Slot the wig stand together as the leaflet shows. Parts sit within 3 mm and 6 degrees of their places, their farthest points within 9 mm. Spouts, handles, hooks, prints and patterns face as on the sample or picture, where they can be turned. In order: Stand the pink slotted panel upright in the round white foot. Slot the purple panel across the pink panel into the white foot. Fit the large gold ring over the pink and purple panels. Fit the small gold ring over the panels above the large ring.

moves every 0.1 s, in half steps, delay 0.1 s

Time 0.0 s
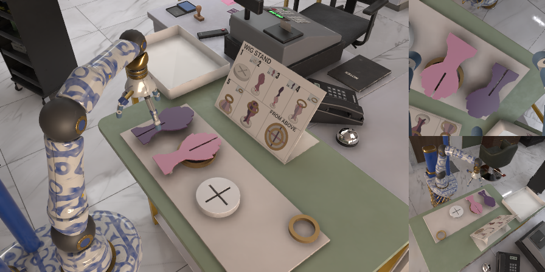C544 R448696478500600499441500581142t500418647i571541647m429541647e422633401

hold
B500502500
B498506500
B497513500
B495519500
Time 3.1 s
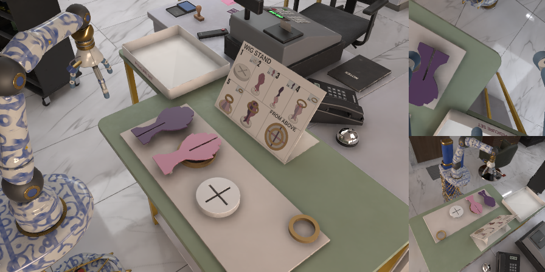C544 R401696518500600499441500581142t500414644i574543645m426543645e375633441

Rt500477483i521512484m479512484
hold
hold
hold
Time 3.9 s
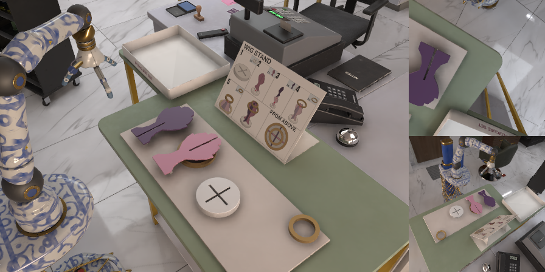C544 R404696517500600499440500580142t500394629i593553631m407553631e376633441

R572528480500472500500t500511509i489494508m511494508
R588538474500464500500t500512509i490495507m510495507
R597542473500462500500t500504503i496498502m504498502
R599542471500460500500t500513506i484490508m516490508
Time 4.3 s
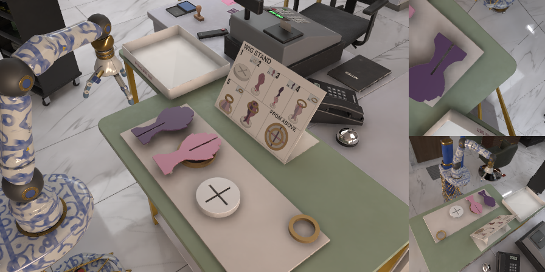C544 R422704512499600499422499563142t500407640i581547639m419547639e382634442

R597542471500460500500t500502501i498498502m502498502
R597542471500460498500t500507503i490494505m510494505
R597544471500460498500t500500501i502501500m498501500
R597544473500458498500t500497499i504502498m496502498
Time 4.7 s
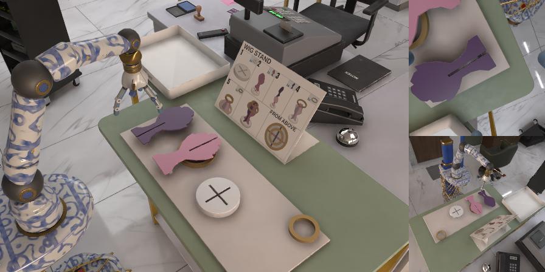C544 R443713506498600499407498536142t500414643i573542644m427542644e393638444

R597544473500458500500
R597544473500460500500
R597544471500460498500
R597544473500460498500
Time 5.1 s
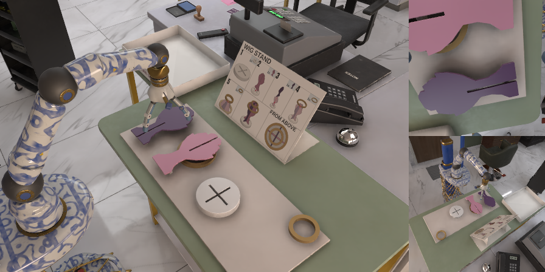C544 R461722501497600499401497510142t500409641i578545641m422545641e404644446

R597544473500460498500i500501500
R594548475500460498500
R592550475502460498500
R580554479502466500500
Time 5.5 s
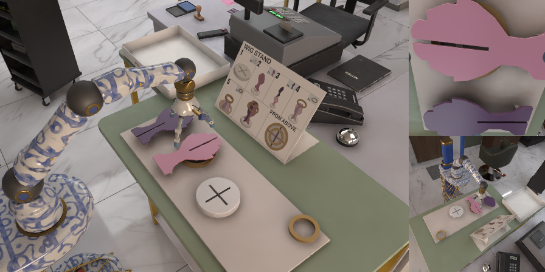C544 R484733495497600499403497476142t500409641i578546641m422545641e422658446

R565556483500472500500
R540548489500482498500
R517534496
R502516500
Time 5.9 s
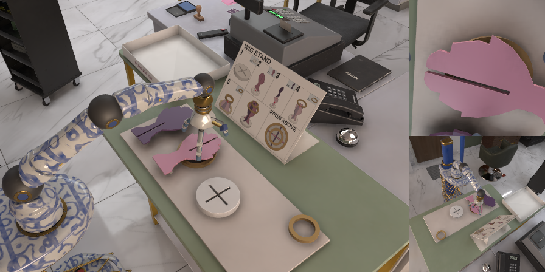C544 R494744492497600499407497463142t500409641i578546641m422545641e430668447

hold
hold
R500498500
R500500500t500503502i499499501m501500501
R497512504t500505503i497498502m502499502
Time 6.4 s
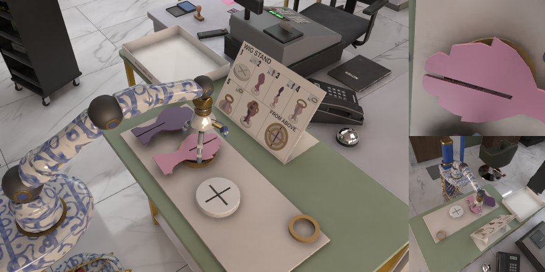C544 R494744492498600499407498463142t500409641i578546641m422545641e430668447

R493524507498498500500i497498503m503499503
R495522505t500503502i497498503m504498503
R498514502t500502501i496498502m505497503
R498508500t500502502i494496503m506497503
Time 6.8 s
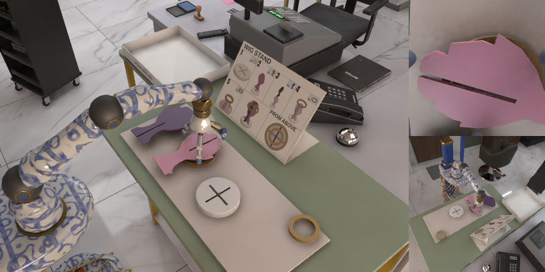C544 R493748493498600498408497462142t500414644i575544644m425543644e430669448

Rt500502501i495497502m505497502
Rt500503501m504498501
Rt500504501i495497501m505497501
Rt500504500i495497500m505497500
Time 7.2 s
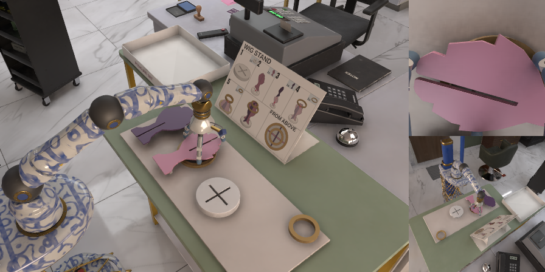C544 R493749493498600499407497462142t500418646i569540646m432539646e430669448

Rt500500501i498499501m501499501
Rt500513504i482490505m518490505
Rt500528506i463479505m538479504
Rt500539505i449471501m551471500
Ri449471500
hold
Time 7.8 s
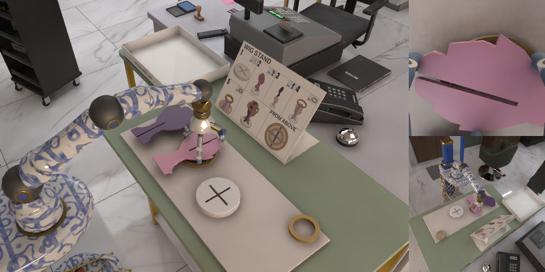C544 R493749493498600499407498462139t500422647i567539647m433538647e430669448

Rm551472499
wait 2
R500488500
R500470498502500500500
R502446484507500491500
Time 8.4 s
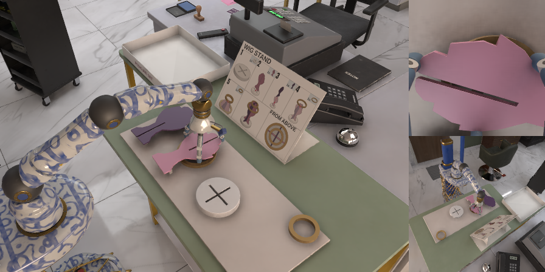C544 R493746493498600499407498462139t500422648i567539647m434538647e429668447

R504426468513500482500
R507414449520498471500
R509414435528498461500i449470500m551473499
R508422428530500458500e413416399
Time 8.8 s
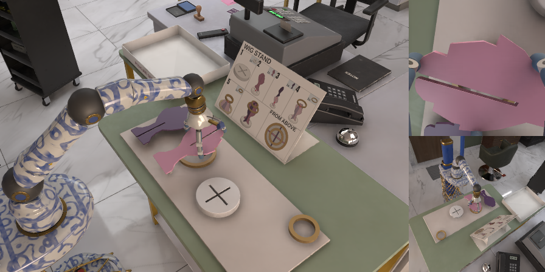C544 R495730484519597514410523463139t500422648i567539647m434538647e416649433

R508432430530500458500e424440394
R511440433528498458500e435464388
R511444433528498458500e443482385
R512446431530498458500e448496382
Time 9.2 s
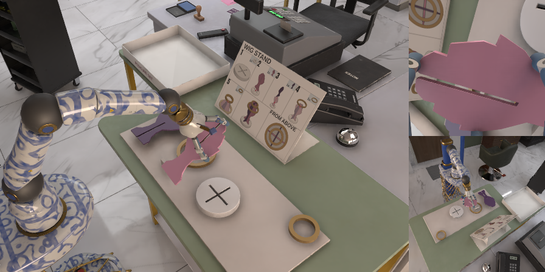C544 R498716470548581534424558471139t500422648i567539647m434538647e401640410

R512448429530498456500e452510380
R513452425531500454500e458524381
R515456425533500452500e465536388
R514460427533500452500e473542403
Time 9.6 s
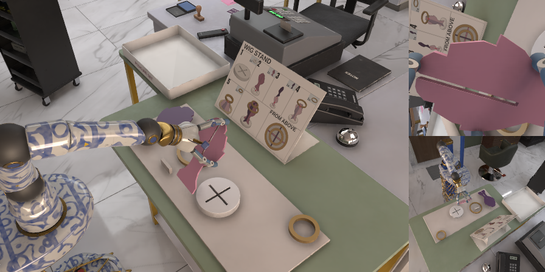C544 R502705455571550549449585487139t500422648i567539647m434538647e392644386

R515468425533500452500e482538427
R514478429531498454500e497534449
R513490439528498458500t500535504i448471500m552473499e513532463
R511504453521500469500e522530475
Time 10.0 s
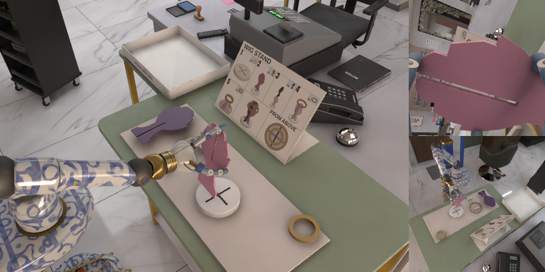C544 R505699441581512557481598507139t500422648i567539647m434538647e390651373

R506516473512500484500e524522487
R504518488505500493500e517514494
hold
hold
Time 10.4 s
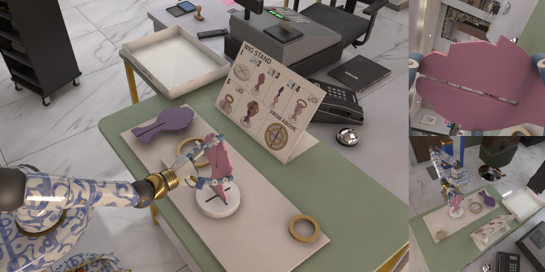C544 R506701437582502558489599513139t500422648i567539647m434539647e394655371

R500498500500502500500
hold
R500500500500500500500
hold
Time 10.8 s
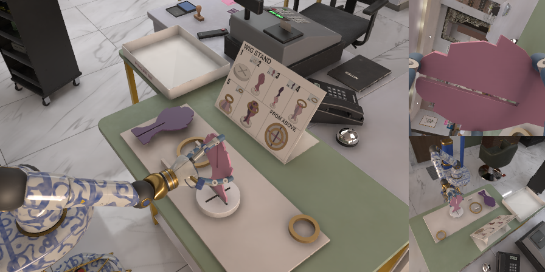C544 R506701437582502557489599513139t500422648i567539647m434539647e394654372

hold
R500502502
R500508502e507496507
R502512502e510496512
R502514502e512496512
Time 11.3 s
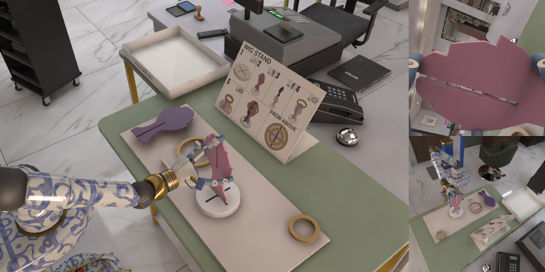C544 R506702437582502557489599513139t500422648i567539647m434539647e395654373

R502514502e512496512
R500512500e510496512
R500512500t500534504i447471500m553474499e509496511
R500510500e509496511
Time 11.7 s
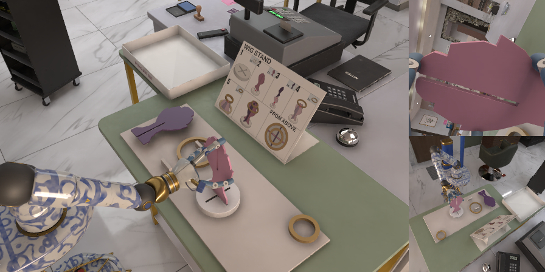C544 R506705438582502557489599513139t500422648i567539647m434538647e397653375

R500508500e507498509
R500506500
hold
R500500500
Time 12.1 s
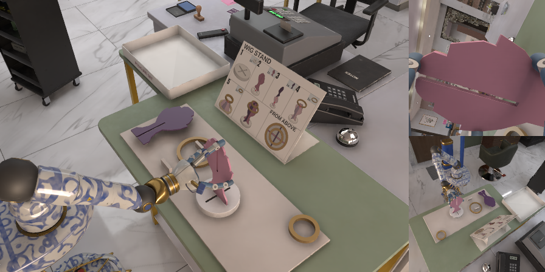C544 R506707438582502557489599513139t500422648i567539647m434538647e398653376

hold
R500504500
R500510502e507500507
R500516502e513500510
R500522502498498500500e515504508
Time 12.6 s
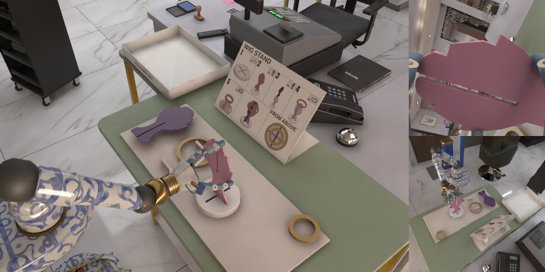C544 R506708438582502557489599513139t500422648i568539647m434539647e400653377

R500524500e515506506
R500526502t500535505i446473500m553477499e515506506
R502524502t500540506i450473500m550475499e514506504
hold
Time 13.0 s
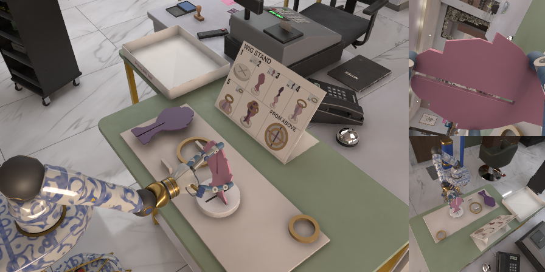C544 R506711438582501558490599512140t500415645i567533648m434532648e402653379

R502510502
R502500502e501494510
R502498502e500492512
R502498502t500542507i449476498m551478498
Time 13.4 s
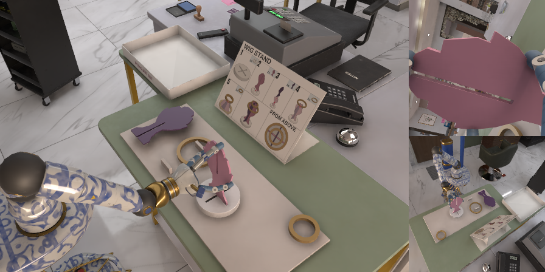C544 R506711438582502558489599512140t500414645i567533648m433531648e401652380

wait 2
Rt500538507i452476500m547476499
Rt500518505i477488504m523489504
R502498502t500499500i500500501m500500501
R502496502i501500500m499500500
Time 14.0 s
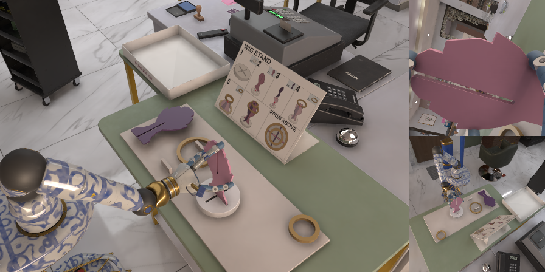C544 R506710438582502558489599512142t500415645i568535648m432533648e401651381

R502496502t500498500i501500501m499500501
R500496502t500498499i501500500
R498494500t500497499i501500500m499500500
R489496492t500494496i507506495m491508494
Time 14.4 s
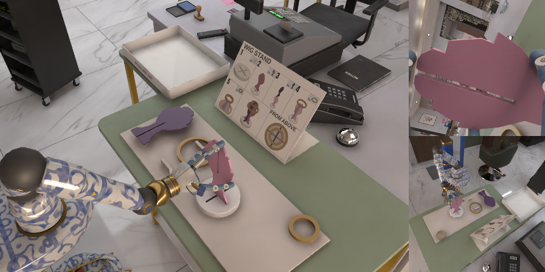C544 R506709438582502558489599512142t500412644i571537647m430535648e401651382

R478496485t500494496i510509492m488512491
R474498482t500497497m491510493
R478500485i504504497
Rm499501499
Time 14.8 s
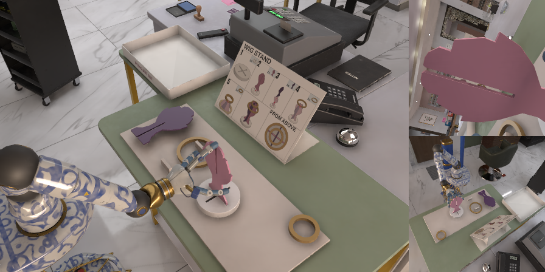C544 R501709435582502558489599512142t500408641i580545640m420545641e397648382

R496500497
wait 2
R500498500m500501500
R500490500e499492496
R500476500e501480496
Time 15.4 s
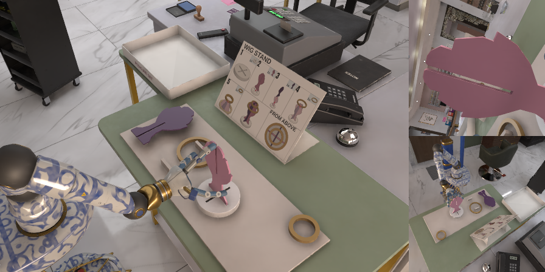C544 R501709434582502558489599512142t500408641i580546641m420546640e396648382

R500470500e501470496
R500474500e502474498
hold
hold
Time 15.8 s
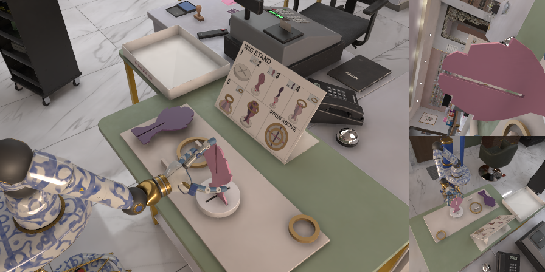C544 R501703434582502558489599512142t500408641i580546641m420546640e397643381

hold
R500498500
hold
R498498502t500501501i498500501m502499501
R489500507502500502500t500502501
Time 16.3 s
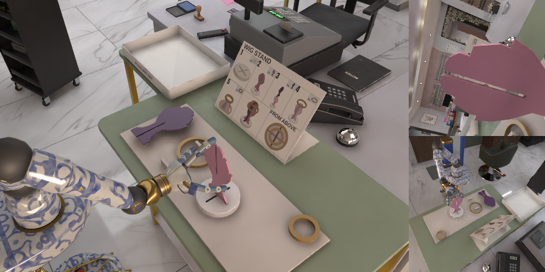C544 R501703434582502558489599512142t500408641i580546641m420546640e396642381

R479502517503500508500
R472504541505502523500
R466508566507502537500
R464514582509504548500e468456570
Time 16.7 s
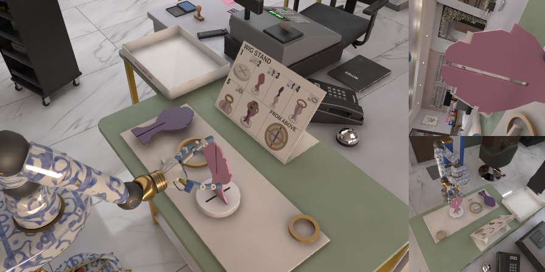C544 R496704441581510557478596515142t500410642i579546642m421546641e392636390

R467518588511508552500e470462570
R471520589511510554500
R475520589510512556500
R478522586509516554500
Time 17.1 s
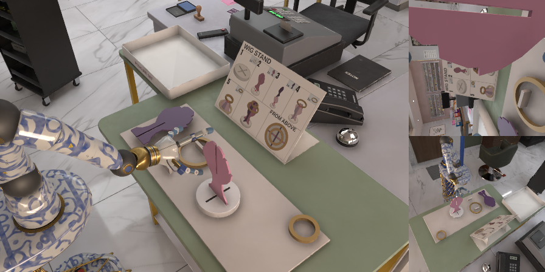C544 R489709459576536554444579525142t500410642i578546642m421546641e387629404

R478524586507518553500
R478526586505520551500
R478526586505522551500
R478526586503526551500
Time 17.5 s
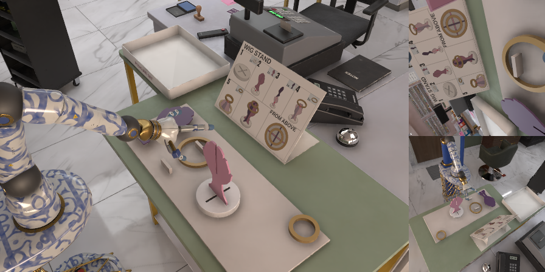C544 R484715475566559547425555537142t500410642i578546642m421545641e388628412

R478528586501528549500
R478526588500530546500
R478528588498532546500
R478530586496532546500e561532557
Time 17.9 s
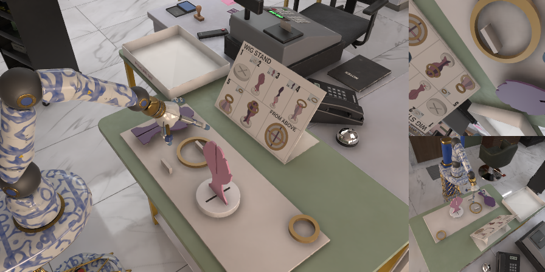C544 R478722495547581535421521557142t500410642i578546642m421545641e396631430

R478532586494534544500e566542560
R478532586492536541500
R478532586490538539500
R480536584487538538500
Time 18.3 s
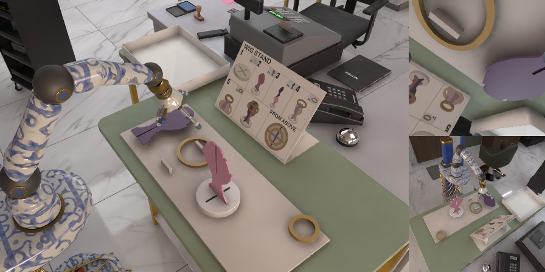C544 R473729513525595520435501576142t500410642i578546642m421545641e410641445

R480540582485538536500
R483546576486536530500
R485548565486530524500
R490542539492520515500
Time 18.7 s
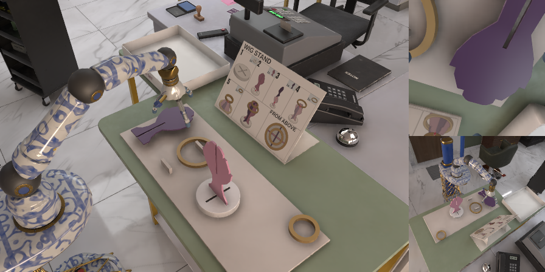C544 R469737528506600506457497590142t500410642i578546642m421545641e418656460

R496532518497508506500
R500514502
hold
hold
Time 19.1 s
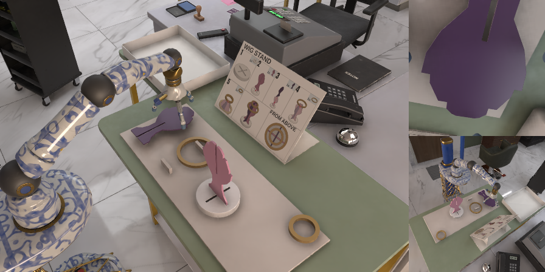C544 R467744533499600502465498594142t500410642i578546642m421545641e421665468

R500498500
R500500500
hold
R500508498t500504502i495497503m503498502
R499520496
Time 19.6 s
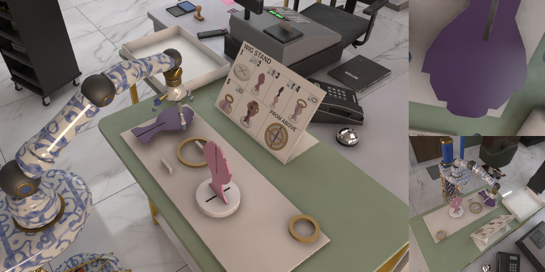C544 R467744533499600502465498594142t500410642i578546642m422545641e420665468

R499526496498502502500t500503502i496497503m503498503
R499522496t500502501i497498502m503498502
R500514498500500500500t500502502i497498503m504498503
Rt500503502i496498502m505497503
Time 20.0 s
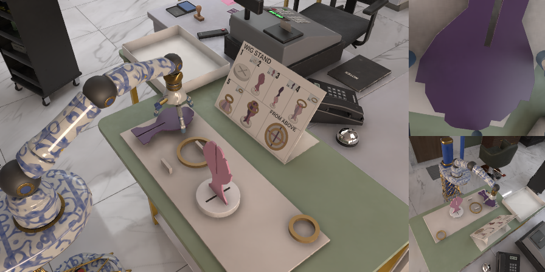C544 R467749532499600501466498594142t500414644i573542645m426543645e421667468

Rt500503502i495497501
Rt500504501i495497500m505497501
Rt500504501i496498500m504498500
Ri501500500m501500500
Rt500512504i483490505m517490506
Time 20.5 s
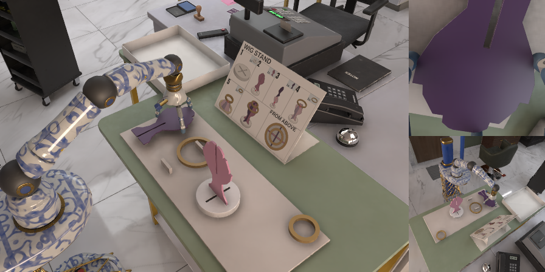C544 R467749532499600501465498594142t500418646i568540646m431540646e421667468

Rt500526506i463478504m536479506
Rt500538505i448470499m551470501
R500492500
R500482500t500538505m548471501
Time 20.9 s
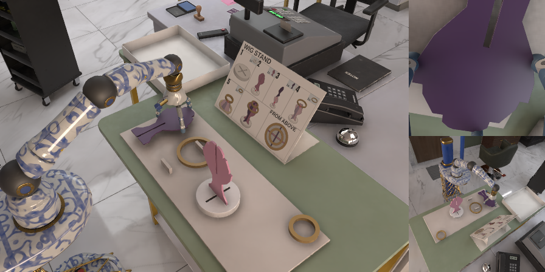C544 R467749532499600501465498594139t500420647i565538647m434539648e421666468

R501462492496504497500
R507438479491510495500
R513422463485518490500
R519418450482526483500i451469499
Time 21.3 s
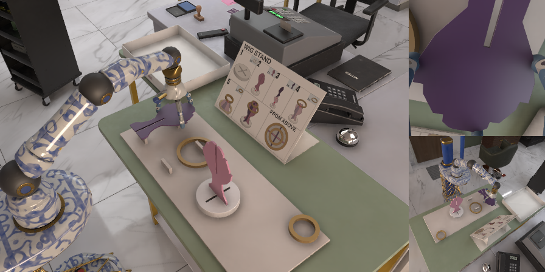C544 R469737528503600495473505596139t500420647i565539647m434539648e418662467

R522418441479530479500
R523418435477530477500
R523420435475532474500
R526422433476532472500
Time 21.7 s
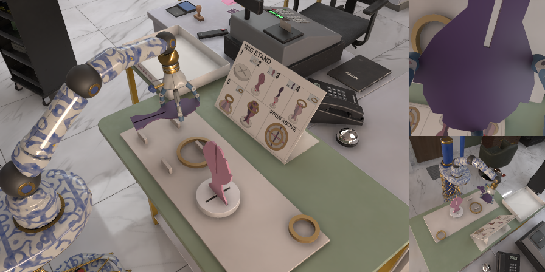C544 R474719514517596478497523597139t500420647i565538647m434539648e412654466

R526424433478532471500
R526424433480530471500
R526424431480530469500i452468499
R526424431483530465500
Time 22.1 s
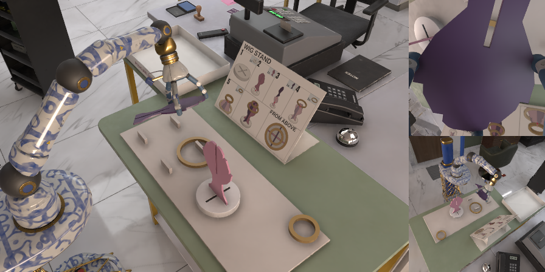C544 R480703499530586459525534590139t500420647i565538647m434539648e407649465

R526424433483528463500
R526424431483526463500
R528426431483526461500
R528426431485524460500
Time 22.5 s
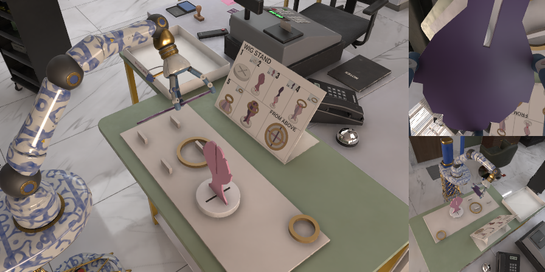C544 R487686484542570443552533579139t500420647i565538647m434539648e402645463

R526426433487522460500m547470501
R526426431488520458500
R526426431488518458500
R526426431488516456500
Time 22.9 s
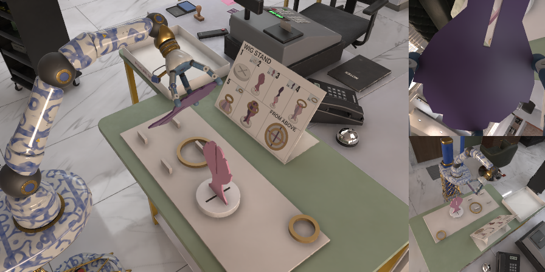C544 R493670469551550430572519567139t500420647i565538647m434539648e399641460

R526428431488514454500
R528428431490512454500
R528428429490510454500e495486477
R528428429491508452500
